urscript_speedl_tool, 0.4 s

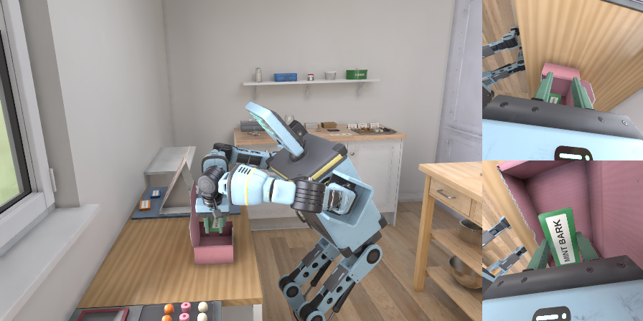R -119 654 1372, -1 100 1, -100 -1 1, 51. L -110 566 1138, -2 97 26, -100 -2 -3, 36. Base. Camera 1567, -1 27 96, 100 3 0

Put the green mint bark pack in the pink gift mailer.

speedl(in_tool([0.037, -0.003, 0.157, -0.01, 0.01, -0.07]), a=5) # right
rq_move(147) # right
speedl(in_tool([0.000, 0.000, 0.000, 0.00, 0.00, 0.00]), a=5) # left
rq_move(171) # left
set_base([0.000, 0.000, 0.000])
